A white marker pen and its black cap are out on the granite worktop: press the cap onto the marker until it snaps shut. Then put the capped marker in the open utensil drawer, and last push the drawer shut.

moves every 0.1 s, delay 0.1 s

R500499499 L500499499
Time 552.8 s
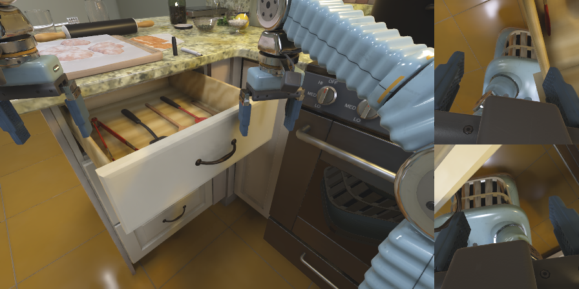C537 R530570351500600500598500520094e562541284 L431560331500600500598500520094e429542262

R500496499 L500496499
R500489499e499491501 L500489499e500491501
R500481499e500482500 L500481499e500482500
R500475499e499477501 L500475499e501477501
R500473499e498478502 L500473499e503478503
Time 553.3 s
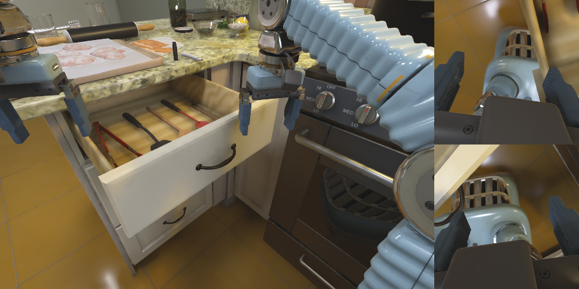C537 R530569351500600500598500520094e562542284 L431559331500600500598500520094e429543263

R500473500e498478502 L501473500e503478502
R500474499e499477501 L501474499e501477501
R500477499e500477500 L500477499e498478500
R500483499e502478498 L500482499e496478497
R500491499e502486499 Le497486498
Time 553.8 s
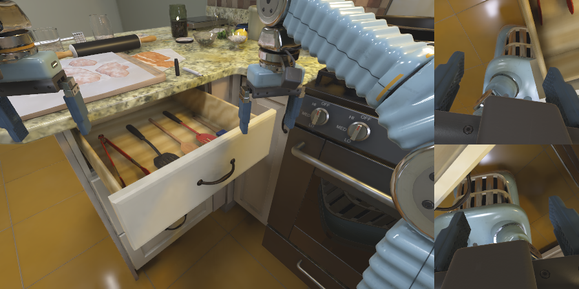C537 R530568351500600500598500520094e561542285 L431559331500600500598500520094e430543263

hold
hold
hold
hold
R498497505502499501500 L504497504503501500500
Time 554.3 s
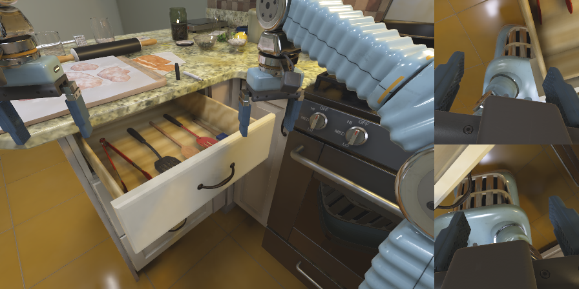C537 R530570351500600500598500520094e562541284 L431560331500600500598500520094e429542262

R494495512505497502500 L509497512506502500500
R488492522509495504500 L517496523510503501500
R483489530513493506500 L523495532514504501500
R481487536515492508500 L528495539517505501500
R479487538517492508460 L529494542519505500460
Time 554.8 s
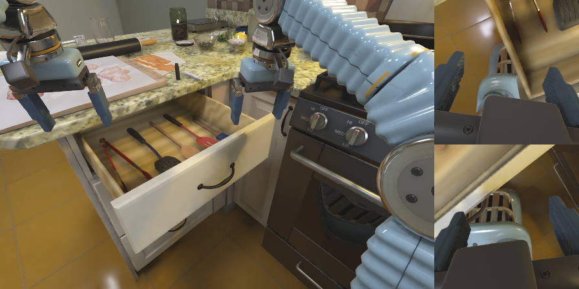C537 R524566361493599514596503528094e559542287 L438559342499599516599498515094e431542264

R478487539517492508460 L528494545520506500460
R478487539517491508460 L526494546519506501460
R478489539517491509460 L525495547519506501470
R478490538517491509465 L525495548520506500500
R478490538517491509500 L524495549520506500500
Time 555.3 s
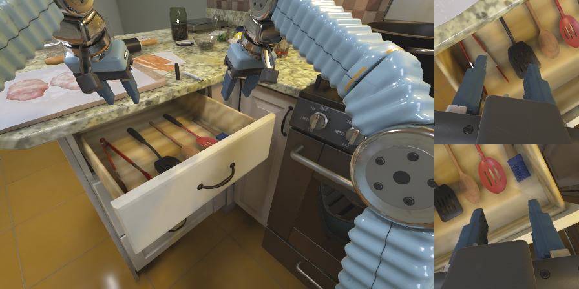C537 R513561382475589538590506544042e556543292 L452557366501588547600496504044e436543269

R478490538517492508500 L522495550519505501500
R478492538517492508500 L522495551520505501500
R478492537517491508500 L522495550520506500500
R478492536517491508500 L521495548519506500500
R480492533516492508500 L518494544518505501500
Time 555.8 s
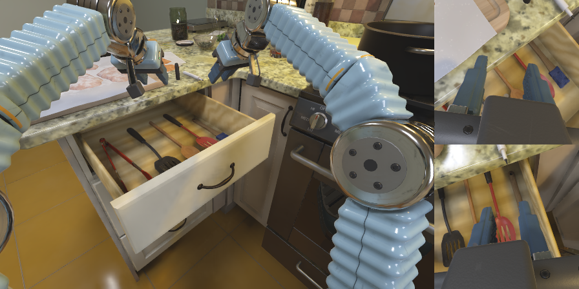C537 R502558402456570556581503559029e554546298 L464555392507568573600498493044e440545276

R485493525512494506500 L514495534514504501500
R491494515508497504500 L509496521509503500500
R495496507504498502500 L504497510
L501498502502500500500
hold
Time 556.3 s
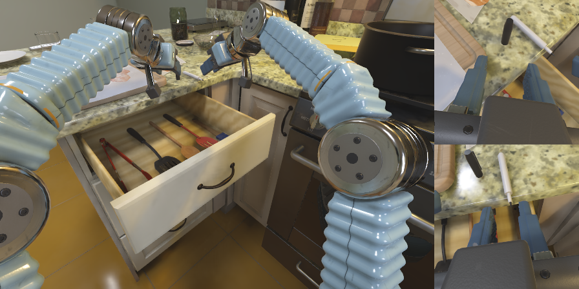C537 R496556411447558562576500565029e553548304 L470554405511555583599500487044e443548283

R499498498
hold
hold
R499498498 L499498499
R499497497 L499497498
R499497498
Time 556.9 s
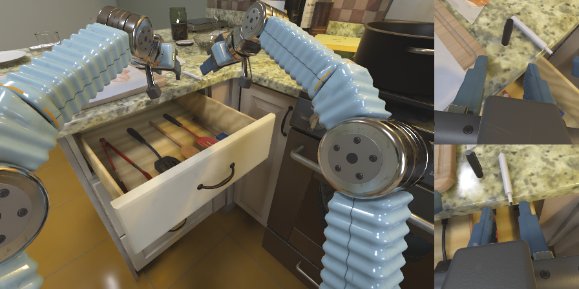C537 R496556411447558562576500565029e553548304 L469554405510555583599500488044e443548283

hold
hold
hold
L500499504501500500482
L501501511502500499500
L502504522504500499500
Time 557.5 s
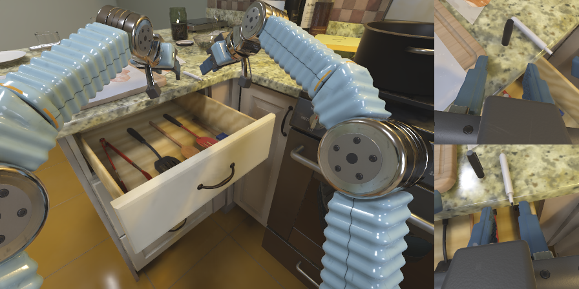C537 R496555411447558562576500565029e553548304 L469554405510554583599500488035e443548283

L503505531505500499500
L503508534505500500500
L503511531504500500500
L503510522
L501509515
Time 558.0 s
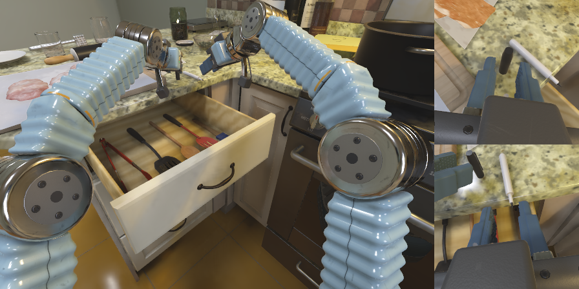C537 R496555411447558562576500565029e553548303 L471558420511548587599500488026e448556295

L500506509
L501504505
hold
hold
L499498499
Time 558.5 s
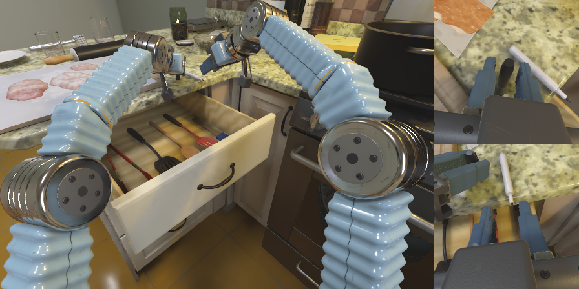C537 R496555411447558562576500565029e553548303 L472562425511548587599500488026e449561300

L499498499500500500474
hold
hold
hold
hold
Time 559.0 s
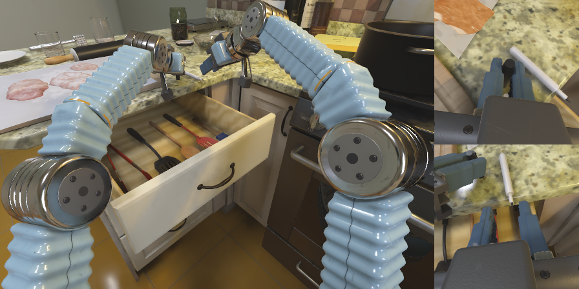C537 R496555411447558562576500565029e553548303 L471562425511548587599500488012e449561300

hold
L500493495
R499499499 L500486490501500500500
R496500503501500501500 L501480478504499504500
R491502509501499502500 L503479466507498508500
R484504518502498502500 L506482458509498511500
R478508526503498502500 L507487455510498513500
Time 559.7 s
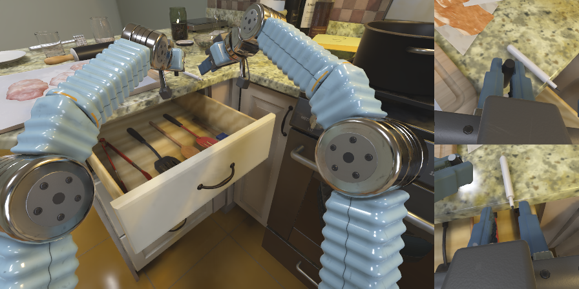C537 R494556413445556562575500566029e552549305 L472555417507543590599506489012e448553290

R475512530504497503500 L508491455511497514500
R477512528504498503500 L509491454511497515500
R483511521502499502500 L510490454511497515500
R489509511 L509489454512497515500
R494506505 L509489454512497515500
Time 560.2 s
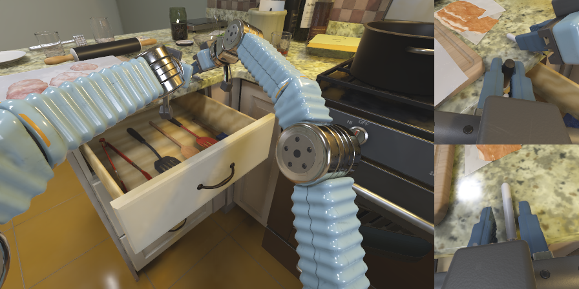C537 R483562426441552562573500569029e543560319 L477550394495525597595532497012e450540263

R497504502501500500492 L510489454512497514500
L510489454512497514500
R500499499501500500474 L510488454512497515500
L509488455512496514500
L509489459511496513500
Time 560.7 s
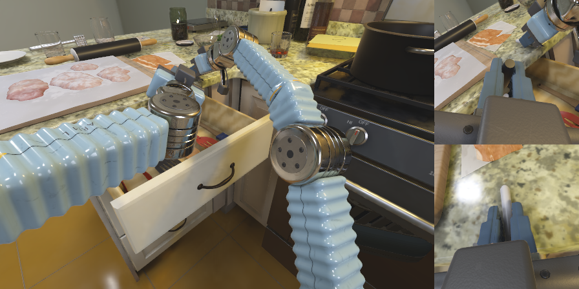C537 R482565428441551562573500569011e542561320 L482546371488502599583555509012e442538248

L507491469508497510500
L505493480506498507500
L502495490
hold
hold
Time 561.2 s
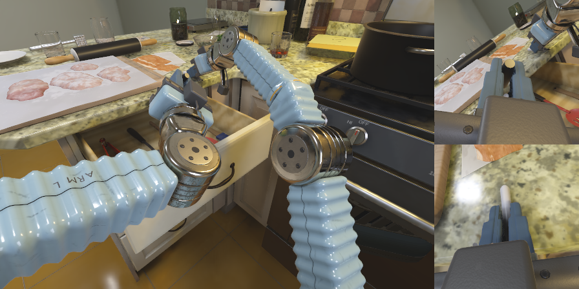C537 R482565428441551562573500569010e542561320 L485542357485487598574565520012e437538244

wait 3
R500498499
hold
hold
R503493497
R505486492499500500500
R508479480495499501500
R509477468491499502500 L501498499
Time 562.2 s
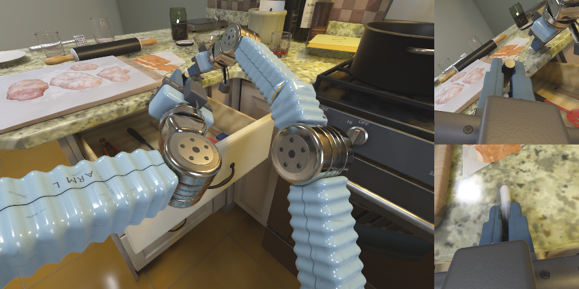C537 R483562427441551562573500569010e542560320 L485542357485487598573565520012e437538244

R509478458487499502500 L504497497501500501500
R506482453484498502500 L507496495502500502500
R505484449482498503500 L514494492503499504500
R505484448481498503500 L521492488505499507500
R505484448481498503500 L528489484507499509500
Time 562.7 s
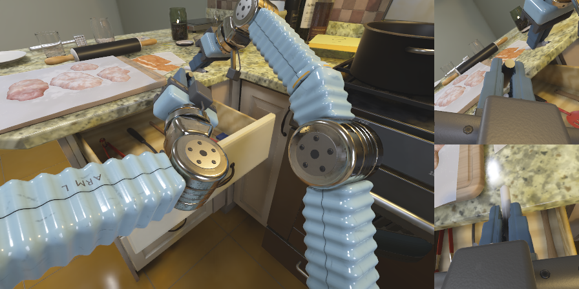C537 R487553407437561548571519568010e547553311 L488541356485484598571566522012e439538244

R503484448481497503500 L529487484508498509500
R501485447481497503500 L526487490507498508500
R498487446481498503500 L519488497505499506500
R492491448482498502500 L509491503
R488494452484498502500 L503493505
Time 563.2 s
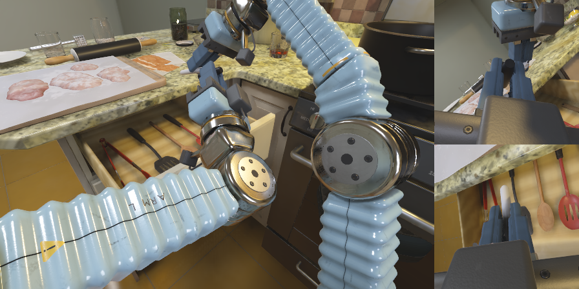C537 R488545380432570524567545560010e551548303 L501536350485471595561573532012e449537244

R489496464488498502500 L500496504
R493497476493498501500 L500497502
R496498488496499501500
hold
R500499499500500500500
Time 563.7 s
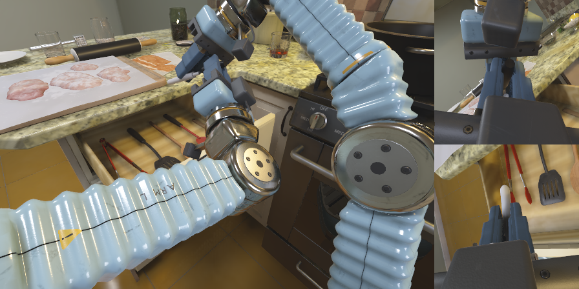C537 R484544364430571509564557552010e553545298 L502534353486470594560573532012e451537245

R500499499
L499499499501501501500
L498501499504504502500
L497503498507507503500
L496503499506507503500
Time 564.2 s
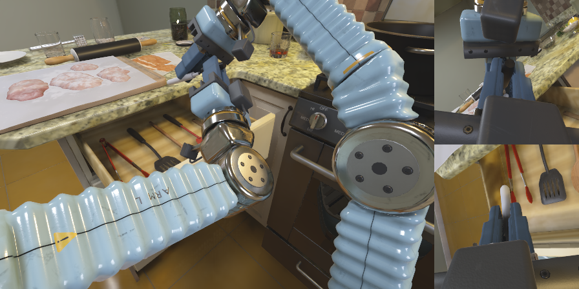C537 R484544364430571509564557552010e553545298 L501535352490467594560573532012e450537245

L496502500503505502500
L498500502
L499498503
L497499504498497499500
L495500504496494498500
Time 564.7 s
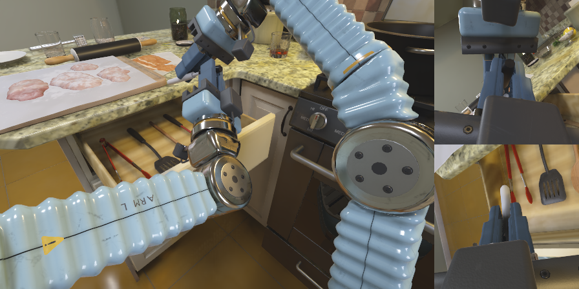C537 R484544364430571509564557552010e553545298 L500536353496463593560573532012e446537246

L496499503497495498500
hold
L499498499
L499498499500500500500
hold
hold
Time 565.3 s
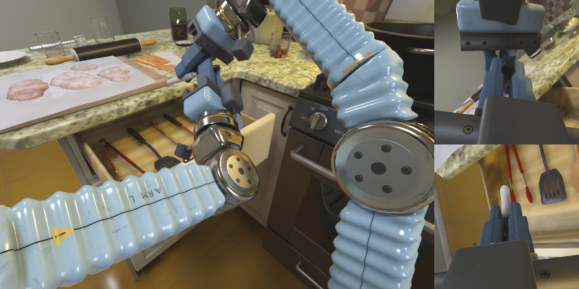C537 R484544364430571509564557552010e553545298 L499536355490467594560573532012e448537246

L498499500
L496500502500499500500
R501498498 L492502505499499499500
R503496496 L489504507499498499500
R506495494 L487505508499498499500
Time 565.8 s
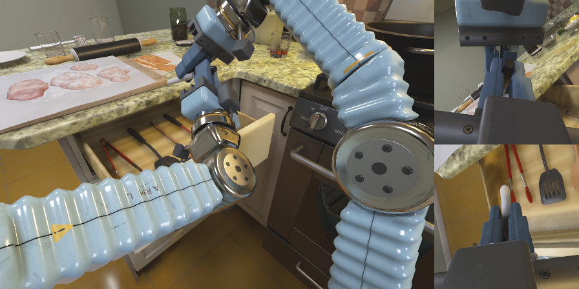C537 R484544364430571509564557552010e553545298 L497537356489468594560573532012e448537246

R508494492 L486505509498497499500
R510492491 L484505510e502500501
R511491490 L482505512
hold
L481504512
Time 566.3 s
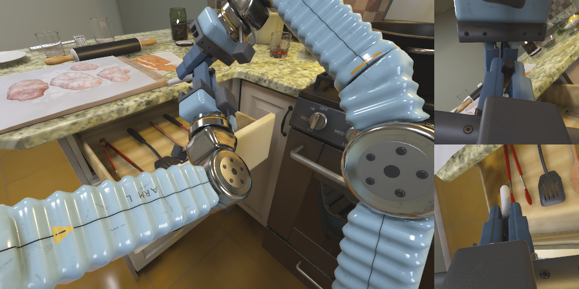C537 R484544364430570511564556552010e555545296 L497538356490467594560573532012e448537246

hold
hold
R510491491 L484503511
R508492492 L486502510
R505494494 L490500507
R501495496 L494498504
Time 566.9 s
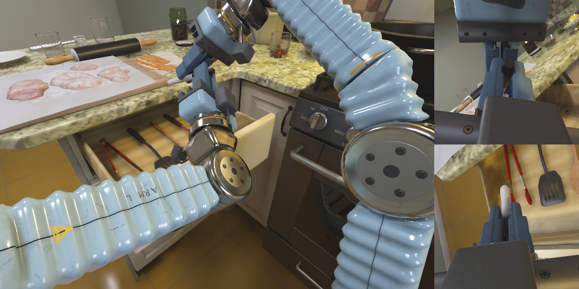C537 R484544364430570511564556552010e555545296 L497538356489468594560573532012e448537246

R500496497 L497497502
R499498498 L499497501
L500497500
hold
hold
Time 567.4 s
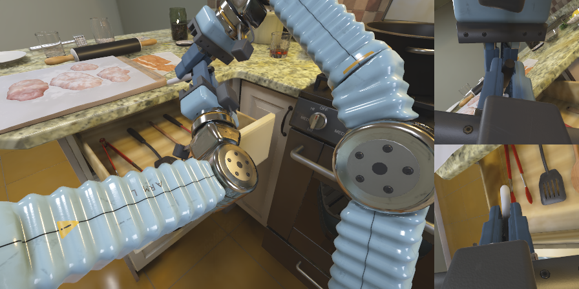C537 R484544364430571509564557552010e553545298 L496538357486470594560573532012e450537246

hold
R500498498 L499498500500500500520
hold
hold
L500499498
L500501492
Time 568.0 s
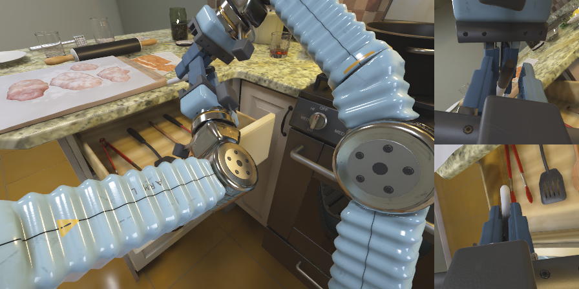C537 R484544364430571509564557552010e553545298 L496538357486470594560573532032e450537246

L498503485
L490503475
R499499499 L480501467
R498503500502500498500 L467495466
R496510503504500496500 L458489470499500499540
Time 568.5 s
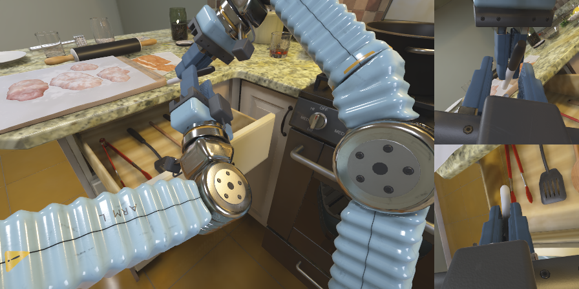C537 R484544364430571509564557552010e553545298 L492539347486470594560573532032e440538243

R493520506507500494500 L452489473497499496540
R491528509510499491500 L451493475494499493540
R489534510513499489500 L453498478490499490540e444525499
R488537512514499488500 L456502482488498487529e453525501
R489537512514499487500 L461505486487498486500e464522502
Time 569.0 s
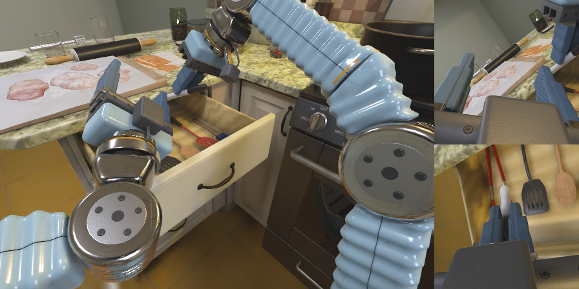C537 R480556368439577519569540560010e554544295 L469536334483480596566570526079e409547240

R489538513514499487500 L464506487486498486500e471520500
R486538514514500489500 L466506488486498486500e475519500
R484541516514500490500e487500498 L467506487487498486500e478519500
R482541519512500493500 L469506488487498487500e481517500
R481541520510499496500 L471506489488498488500e484514499
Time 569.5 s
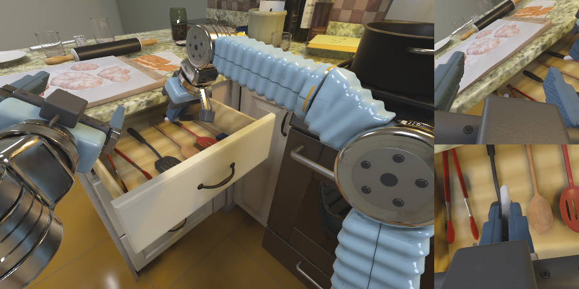C537 R473577376456581538574509567010e550543293 L450540327479508597582556513094e393558240

R480540523507500500500 L479504492491498491500e489510499
R479538524506500503500 L487502494495499494500
R480538523505500504500 L495500497497499497500
R483535520504500504500 L499499498
R490529512502501503500
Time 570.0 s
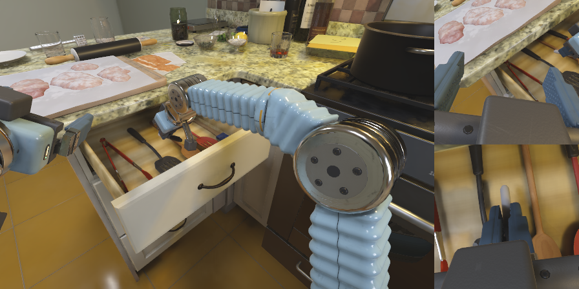C537 R462598387456576548573499568010e542546300 L440542324479525595589545508094e387563240

R497521505
R500512500
R502511498498500499513
R502511498497500498500
hold
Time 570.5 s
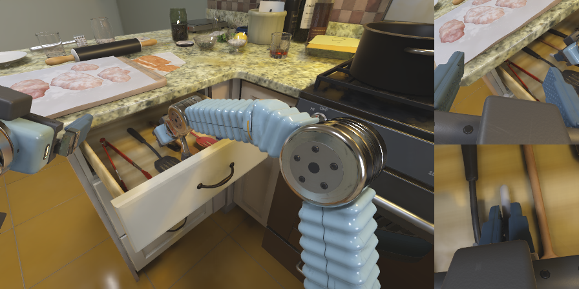C537 R459608391454572551574500568017e539548303 L440542324479525595589545508094e387563240

hold
hold
hold
hold
hold
R501498500 L502498500
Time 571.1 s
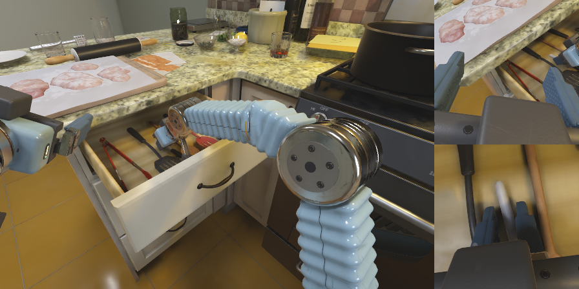C537 R459609390454574550574500568023e539548303 L440542324479525595589545508094e388563240

hold
L502498499
hold
hold
R504493496499500499500
R508486492
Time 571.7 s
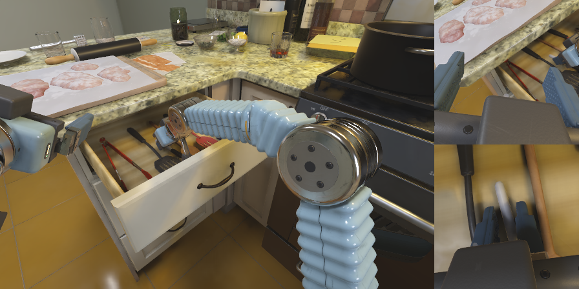C537 R459609391454574550574500568023e539548303 L441542324479525595589545508094e388563240

R512473487498500498500
R516462483496500497500
R517454483496500496500
R517451483496500496500
R519451481496500496500
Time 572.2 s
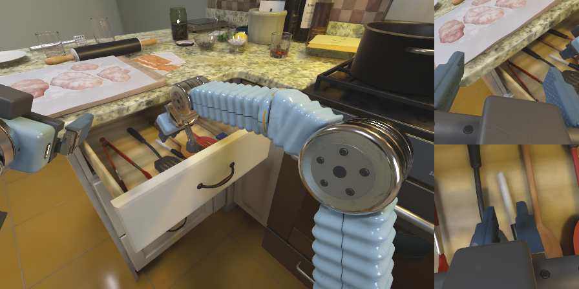C537 R465595384458578546574500568023e544545297 L441542324479525595589545508094e388563240

R522454477496500497500
R528462472496500497500
R533470466496500497500
R537479463497500497500
R539485462497500497500
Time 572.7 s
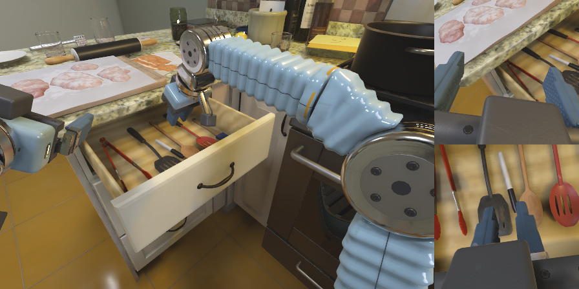C537 R478575371462583540574500568023e552542289 L441542324479525595589545508094e388563240

R539489461
R539492460498500498500
R540495459498500498500
R539499460
R537505460
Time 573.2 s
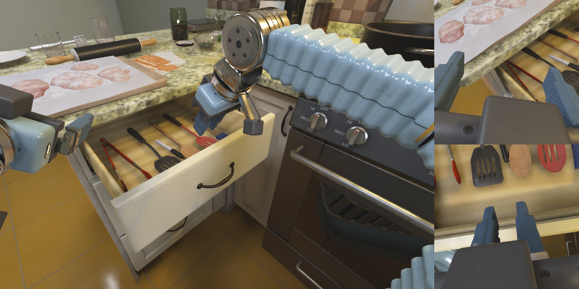C537 R498570351465586538573500568023e571541274 L441542324479525595589545508094e388563240

R533514464
R522528476500500500500
R510540489
R499540501500500501500
R493533507501500501500
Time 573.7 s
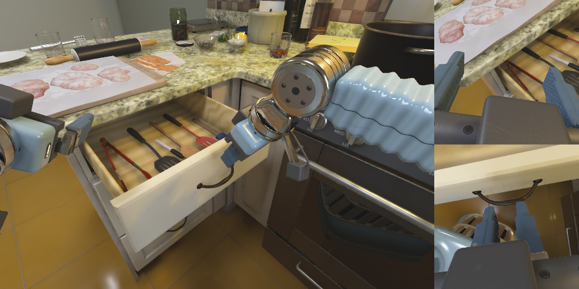C537 R511581337465586538574500568023e587546260 L441542324479525595589545508094e387563240

R491520509
R493508507501500501500
R496500504
hold
hold
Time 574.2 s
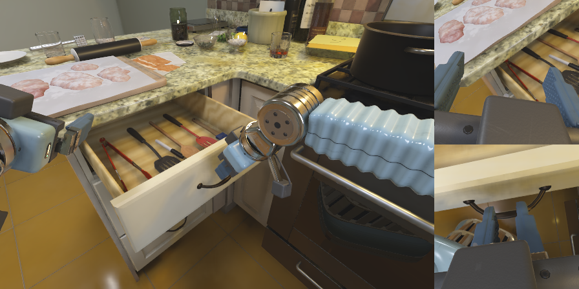C537 R507591341464585539574501568023e585546262 L441542324479525595589545508094e388563240

hold
R498498502501500500500
R495499506501500501500
R488499513502500502500
R481499521504500503500
R474499528505500504500
